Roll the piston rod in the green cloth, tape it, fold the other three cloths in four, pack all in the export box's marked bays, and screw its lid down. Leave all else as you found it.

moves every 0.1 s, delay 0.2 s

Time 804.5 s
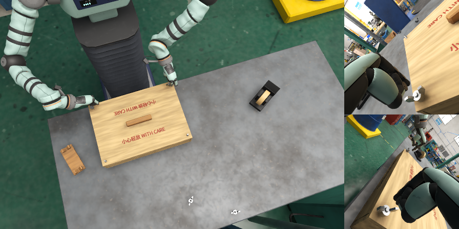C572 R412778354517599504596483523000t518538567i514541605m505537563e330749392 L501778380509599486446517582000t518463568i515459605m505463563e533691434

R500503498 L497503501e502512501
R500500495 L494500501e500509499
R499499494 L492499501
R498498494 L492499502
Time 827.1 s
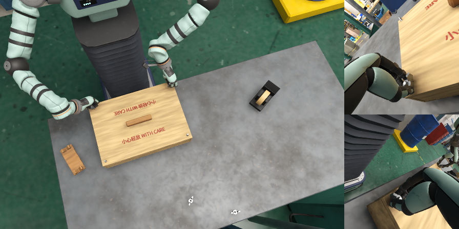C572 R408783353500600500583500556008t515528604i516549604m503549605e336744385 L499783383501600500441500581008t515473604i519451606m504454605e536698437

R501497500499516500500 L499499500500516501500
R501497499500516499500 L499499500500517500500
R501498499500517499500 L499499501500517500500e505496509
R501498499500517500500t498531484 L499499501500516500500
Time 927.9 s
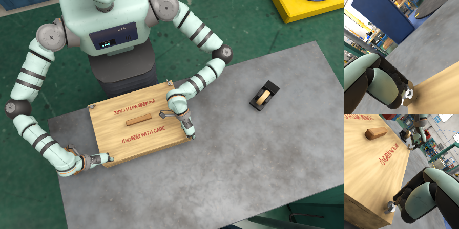C572 R433781291517599504596483522000t518537568i515540605m505537562e353734333 L520781318510598485446518582000t518463568i514457605m505463562e555741399

hold
Ri499505501 L498499501
R499499497i499504501 L496499502
R499500494 L493500503i499500500
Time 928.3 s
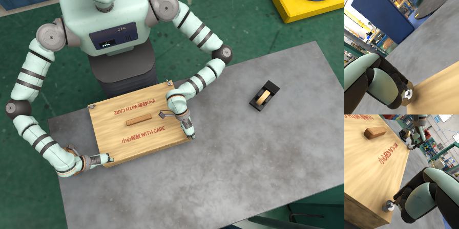C572 R433781291517599504596483522000t518537568i514542605m505537562e353734333 L520781318510598485446518582000t518463568i514457605m505463562e555741399

R498500493i499503501 L492500504
R496499493 L493499505i500501500e499499497
R494498494i499501500 L494499507i500503499
R493498496 L495498508
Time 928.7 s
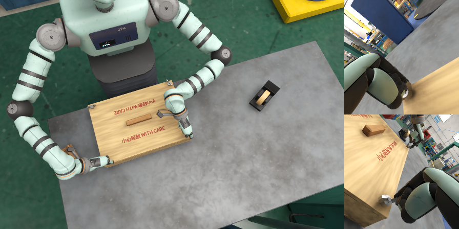C572 R432781288517599504596483522000t518537568i514545606m505537562e355734332 L517781320510598485446518582000t518463568i514455606m505463562e554742398

R492498497i500496499 L496498509
R492499499i501494498 L498498510
R492498501i501493498 L500499510
R491498502 L502499510i500505498
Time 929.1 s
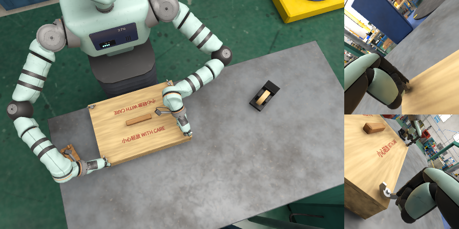C572 R429781286517599504596483522000t518537568i513546606m505537562e355734333 L516781323509598485446518582000t518463568i514455606m505463562e555742399

R492498504i501493498 L504499509501500500500i501506498
R493498506 L505499508i501506498
R494498507 L507498507
R495498508 L508498506i500504499
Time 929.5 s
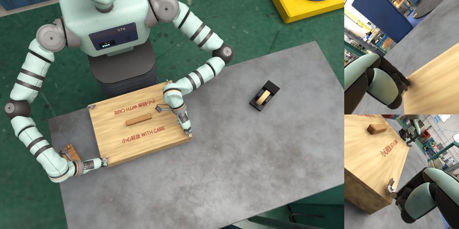C572 R426781286517599503596483522000t518537568i514543605m505537562e352734334 L517781326509599486446517582000t518463568i514459605m505463562e556742402

R497498509e495497502 L509498504i500503499
R498498510 L510498502i500503499
R500499510 L509499500i500501500
R501499510 L508499499
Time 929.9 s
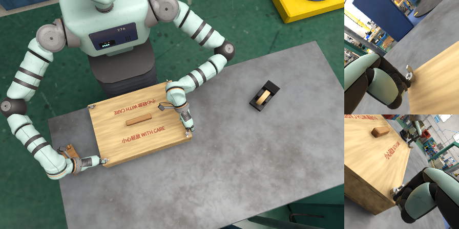C572 R424781289517599503596483522000t518537568i515539604m505537562e348733335 L520781327509599486446517582000t518463568i515465603m505463562e558740405

R503498509i500500499 L508498497i499497501
R505499508 L507498495i499497501
R507499507 L505498494
R507498506i500501500 L504499494i499496502
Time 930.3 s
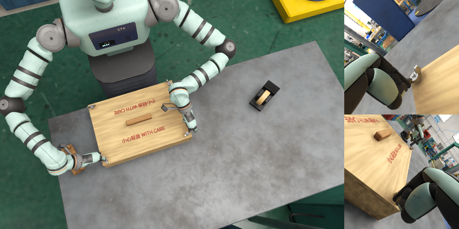C572 R425781293517599503596483522000t518537568i515537603m505537562e347733336 L523781326509599486446517582000t517464568i515465603m505463562e559740405

R508498504 L502499493i499495502
R509498503i499503501 L501498493
R509498501 L499499493
R508498499i499504501 L497499493i499495502
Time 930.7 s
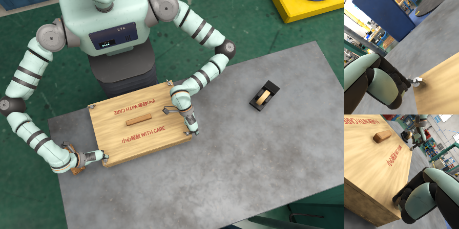C572 R428781294517599504596483522000t518536568i515535603m505537562e348733336 L524781322510599486446517582000t517463568i515463604m505463562e558740404

R508498497i499505502 L496499494i499495502
R508498496 L494499495i499495502
R506499494i499506502 L493499496
R504499493i499506502 L492499497
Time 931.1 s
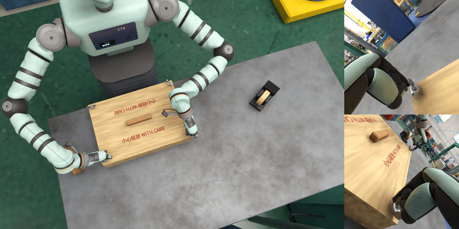C572 R431781293517599504596483522000t518536568i515537603m505537562e351733334 L523781319509599486446517582000t518463568i514459605m505463562e556740401

R502498493i498507502 L492499499
R501498492 L491498501
R499498492i499505501 L491498503i499500500
R497498492 L492499504i500501500
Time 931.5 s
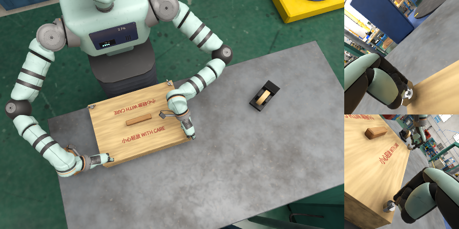C572 R433781290517599504596483522000t518537568i514542605m505537562e354734333 L519781319509599486446517582000t518463568i514457605m505463562e554741399

R495498494 L493499506i500502499e499499498
R494499495i499501500 L493498507i500503499
R492499496 L495498508i500503499
R491498497 L497498509
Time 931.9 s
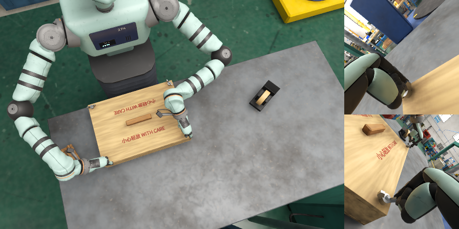C572 R431781287517599504596483522000t518537568i514543605m505537562e355734332 L517781320509599486446517582000t518463568i514455606m505463562e554741398

R491498499i499500500 L498498510i501505499
R491498501i500499500 L500499510i501506498
R492498503 L502499510
R493498505 L504498509i501507498
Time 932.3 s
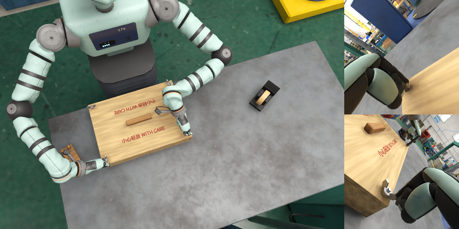C572 R428781286517599504596483522000t518537568i514544606m505537562e354734333 L516781323509599486446517582000t518463568i514455606m505463562e555742400

R493498506 L505498508i500504499
R494498507i500497499 L506498507i500503499
Ri500496499 Li500502499
R499499503 L502499502
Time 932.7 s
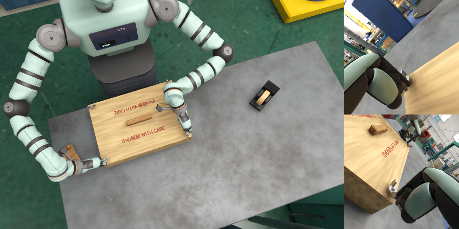C572 R425781287517599503596483522000t518537568i514544606m505537562e351733334 L518781326509599486446517582000t518463568i515463604m505463562e557741403

hold
Ri501495498 Li499498501
R500498501i501494498 L500498502i499497501
R500496500 L499497501
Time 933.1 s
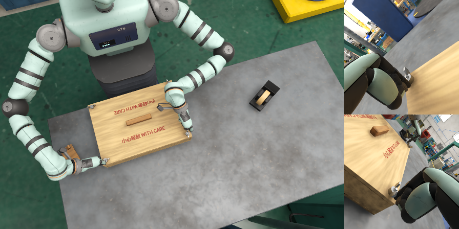C572 R425781288517599504596483522000t518537568i514542605m505537562e350734334 L518781327509599486446517582000t517464568i515464603m505463562e557741403

R501494499i500497499 L497494500i499497501
R502489499i500498499 L497489500i499497501
R502486500500499500500i500501500 L498486500i500499500
R501489501499496501500i500502501 L500489500500499501500i500499500
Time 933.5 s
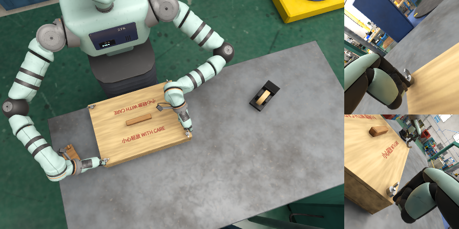C572 R425779287517599504596483522000t518537568i515537604m505537562e351733334 L517779326509599486446517582000t517463568i515462604m505463562e557741402

R501494502499492501500e509494494 L501495500501497501500
R502496503499488502500i500502501 L502497499502496501500
R503496503498485503500 L502496498502495502500
R503496504498483503500 L502496498502494503500
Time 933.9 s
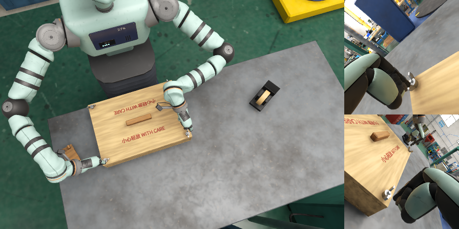C572 R425776287515599504593485533000t518537568i515540605m505537562e354730332 L518776326509599488443515581000t517464568i515463604m505463562e556740400

R502496505498483503500 L502496499502495502500
R502496505498484503500 L502496499502495502500
R503496505498483503500 L502496499503494502500
R503495505498483503500 L502496498503494502500
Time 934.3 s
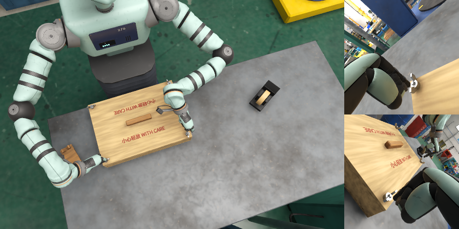C572 R426776288509599504582490556000t518537568i515540605m505537562e361729329 L518775325506599492436510576000t517464568i515463604m505463562e555739398

R503495505497483503500 L503496498502494502500
R503496505497483503500 L503496499502495502500
R502496504498483502500 L503496499502495502500
R502496505498483503500 L502496498502494502500
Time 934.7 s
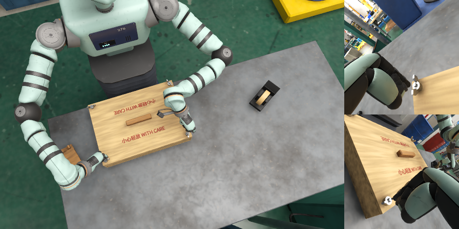C572 R428774290504600502562496578000t518537568i515540605m505537562e369727327 L520774324502600497428504570000t517464568i515463604m505463562e554738396

R502496505498485503500 L502496498503494502500
R502496504498488502500 L501497499502496502500
R501498503499492501500 L501497500501498501500
R500498502 L500497501500499500500
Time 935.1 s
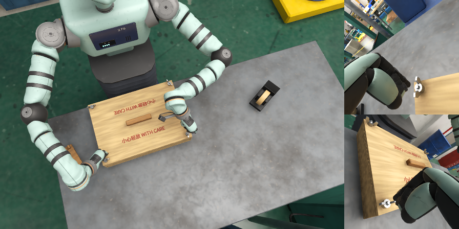C572 R428773291501600500546500589000t518537568i515540605m505537562e375725325 L520773323500600500423500564000t517464568i515463604m505463562e553736394

hold
hold
hold
L500499501t500499502i499496502m500500501
Lt500500512i499484504m500499510
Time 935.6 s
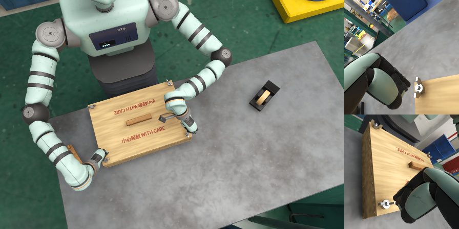C572 R428773291500600500543500590000t518537568i515540605m505537562e376725325 L520773323500600500423500564000t517464568i515463604m505463562e553736393

Lt498514531i499468505m499492527
Lt496538535i501460502m498468540
Lt496546524i503465498m499450533
Lt497535508i504475496m500461518
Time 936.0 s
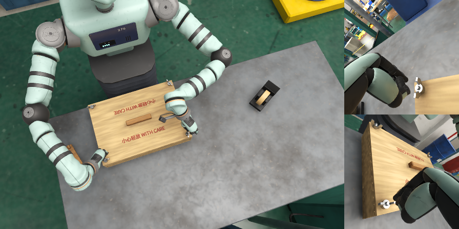C572 R428773291500600500543500590000t518537568i515540605m505537562e376725325 L521773322500600500423500564014t516473596i514435608m504457588e553736393

Lt499518499m500476503
Lt499507498m500488499
Lt500504499
hold
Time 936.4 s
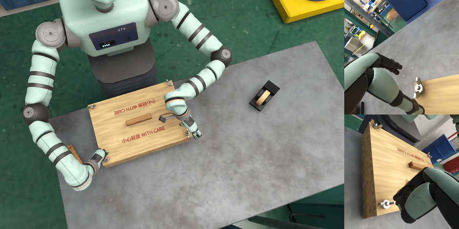C572 R428773291500600500543500590000t518537568i515540605m505537562e376725325 L521773322500600500423500564081t513509604i518413605m503415606e553736393

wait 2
Rt500500502i499503501m500500501
Rt499499515i499515504m500500510
Rt497484532i500529504m499508527
Rt496465535i501538501m498532540
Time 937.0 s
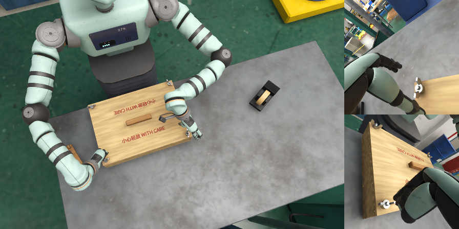C572 R428773291500600500543500590000t518537571i514544606m505537564e376725325 L521773322500600500423500564081t513511603i518412605m503411605e553736393

Rt496455523i503534498m499551533
Rt498466508i503525496m499546517
Rt499481498m500524502
Rt499492498m500511499
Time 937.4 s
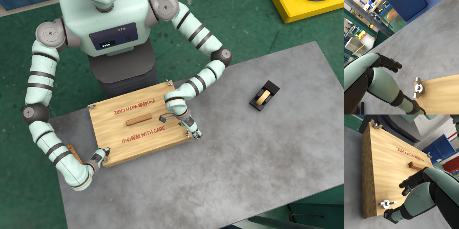C572 R428773291500600500543500590071t513497605i516583606m503579606e376725325 L521773322500600500423500564081t513511603i518412605m503411605e553736393

hold
hold
Rm500501500
Rt500510501i500494501m500494500 Lt500495501i500506500m500506500
R499499502500500501500t500512501i500489501m500488500 Lt500489501i500511500m500512500
